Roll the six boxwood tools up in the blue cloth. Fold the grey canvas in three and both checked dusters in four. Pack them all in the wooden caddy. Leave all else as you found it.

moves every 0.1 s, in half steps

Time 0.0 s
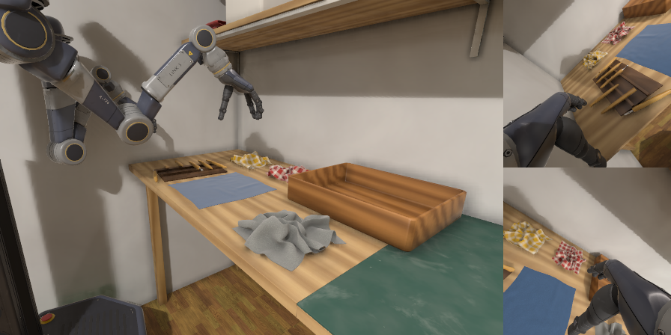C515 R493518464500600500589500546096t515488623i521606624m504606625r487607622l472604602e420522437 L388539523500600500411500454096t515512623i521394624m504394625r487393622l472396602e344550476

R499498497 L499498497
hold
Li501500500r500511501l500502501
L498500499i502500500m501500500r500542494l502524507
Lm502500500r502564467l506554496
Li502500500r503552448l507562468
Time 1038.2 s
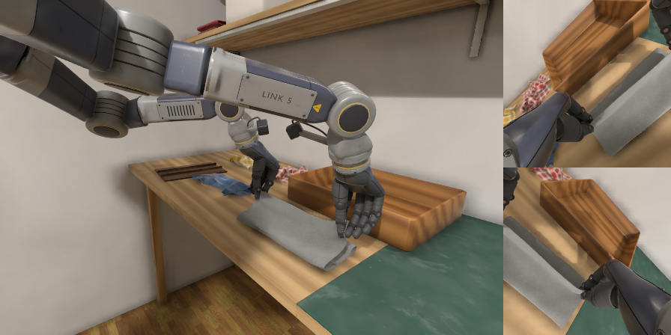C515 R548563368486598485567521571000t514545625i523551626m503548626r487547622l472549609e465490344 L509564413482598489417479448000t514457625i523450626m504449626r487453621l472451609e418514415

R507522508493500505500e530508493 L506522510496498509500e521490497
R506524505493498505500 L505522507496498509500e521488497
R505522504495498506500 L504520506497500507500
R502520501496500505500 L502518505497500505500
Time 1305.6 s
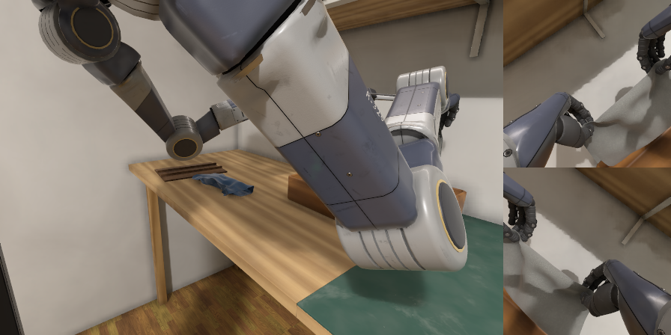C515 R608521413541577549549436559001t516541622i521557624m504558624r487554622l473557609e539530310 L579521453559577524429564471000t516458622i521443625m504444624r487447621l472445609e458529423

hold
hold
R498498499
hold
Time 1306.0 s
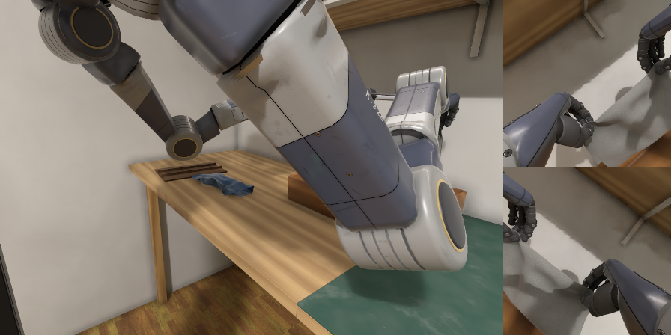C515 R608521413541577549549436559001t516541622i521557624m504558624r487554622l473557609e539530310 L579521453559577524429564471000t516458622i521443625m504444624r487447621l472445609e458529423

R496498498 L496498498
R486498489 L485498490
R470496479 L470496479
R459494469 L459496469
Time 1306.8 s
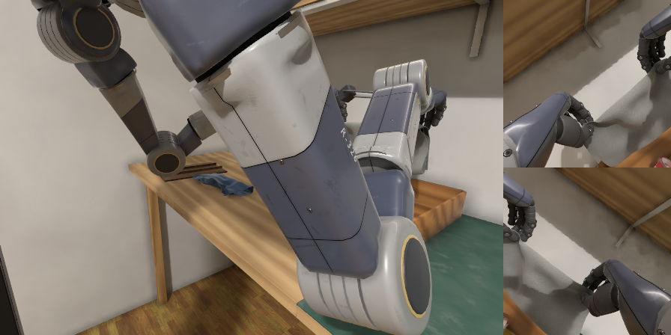C515 R592519402542576549549436558001t516541622i521557624m504558624r487554622l473557609e529539303 L563520442560577524429564471000t516458622i521443625m504444624r487447621l472445609e449538416

R442496459 L441496456e462526473
R442496459 L442498459e465524467
R444498459 L446498460
R446500460 L446500460
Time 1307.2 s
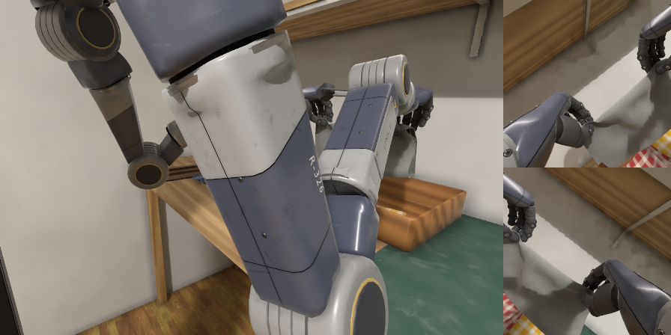C515 R579519393541576549549436558001t516541622i521557624m504558624r487554622l473557609e518544298 L551519433560576524429565471000t516458622i521443625m504444624r487447621l472445609e440544409

R446502460 L444502459
R444502459 L445502458
R442502459 L444502459
R446502460 L446502460
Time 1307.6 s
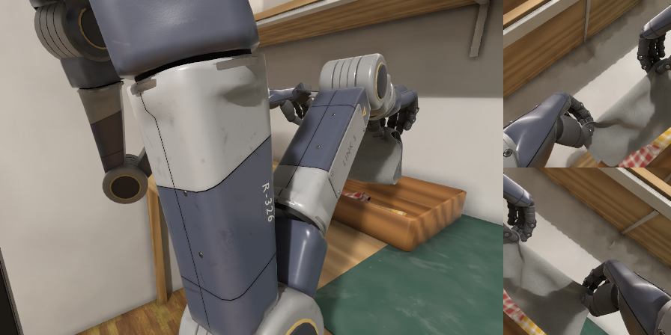C515 R567520384542576549549436558001t516541622i521557624m504558624r487554622l473557609e504549295 L539520424560576524429565471000t516458622i521443625m504444624r487447621l472445609e432548397

R450504465 L450504465
R459506469 L459506471
R466508474 L466508474
R472516480 L473516478
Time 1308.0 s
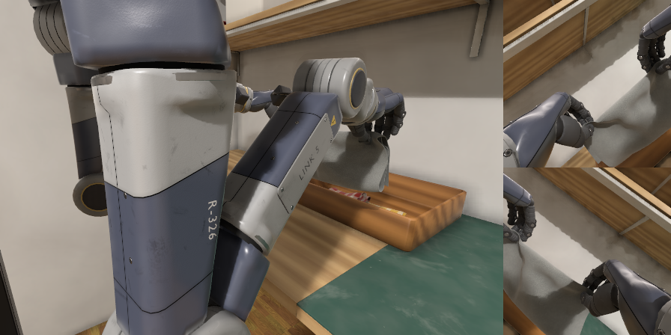C515 R559521378541577549549436559001t516541622i521557624m504558624r487554622l473557609e490550292 L531521418560576524429564471000t516458622i521443625m504444624r487447621l472445609e425550384

R477528484 L477528482499500502500
R482540487497500501500 L482540487498500504500
R484548488496500503500 L483546489
R487546489496500503500 L486544491498500504500
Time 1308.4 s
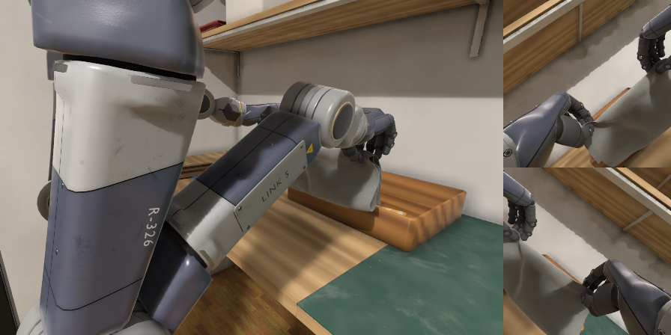C515 R555531375540578548550437560001t516541622i521557624m504558624r487554622l473557609e475549291 L526531415558578523428563471000t516458622i521443625m504444624r487447621l472445609e419549370

R490536493e456490503 L490538493
R494520495499500502500 L494524495
R496508498
hold
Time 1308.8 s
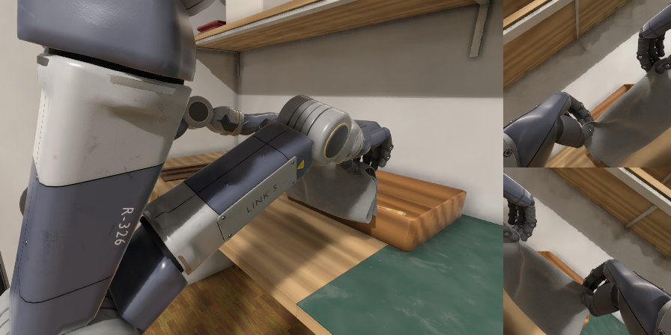C515 R554535374539579547551438560001t516541622i521557624m504558624r487554622l473557609e469548291 L525535414558579523427562470000t516458622i521443625m504444624r487447621l472445609e416548364

hold
hold
hold
hold
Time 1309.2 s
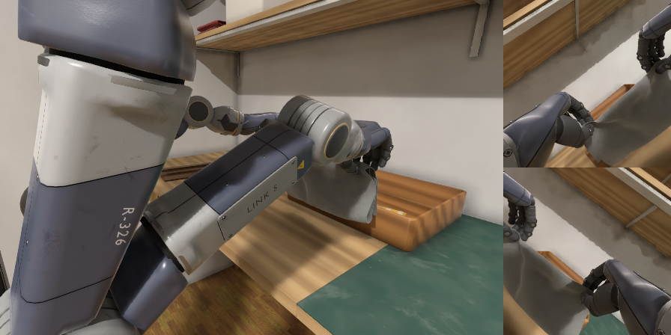C515 R554535374539579547551438560001t516541622i521557624m504558624r487554622l473557609e469548291 L525535414557579523427562470000t516458622i521443625m504444624r487447621l472445609e416548364

hold
hold
hold
hold
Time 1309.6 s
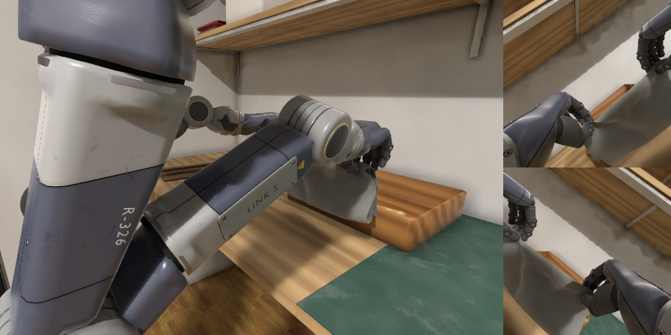C515 R554535374539579547551438560001t516541622i521557624m504558624r487554622l473557609e469548291 L525535414557579523427562470000t516458622i521443625m504444624r487447621l472445609e416548364

hold
hold
hold
hold
